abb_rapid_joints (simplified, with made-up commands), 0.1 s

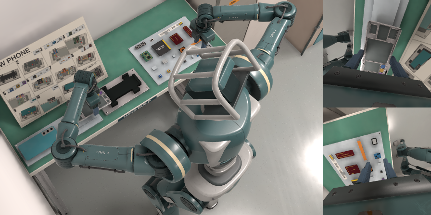R joints 87 78 -95 122 -94 85 -38, 359 -339 77, -1 -1 -100, -99 16 1, 36. L joints 85 43 -93 98 -95 84 -44, 475 189 61, 0 0 -100, 99 -16 0, 76. Torso joints 415. Base. Camera -268 618 1725, 29 -34 -90, -71 -70 4
T_ROB_R: MoveAbsJ [87.4,78.4,-95.0,121.5,-94.1,84.6,-37.7], v10, fine, tool0;
T_ROB_R: g_MoveTo 36.2;
T_ROB_L: MoveAbsJ [84.7,42.6,-92.7,97.9,-94.8,84.4,-43.8], v10, fine, tool0;
T_ROB_L: g_MoveTo 75.5;
Set_torso [415.1];
Set_base [0.0,0.0,0.0];

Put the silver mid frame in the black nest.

T_ROB_R: MoveAbsJ [87.4,78.4,-95.0,121.5,-94.1,84.5,-37.7], v10, fine, tool0;
T_ROB_L: MoveAbsJ [84.4,35.1,-92.2,97.1,-95.2,85.2,-37.2], v400, fine, tool0;
T_ROB_L: g_MoveTo 70.7;
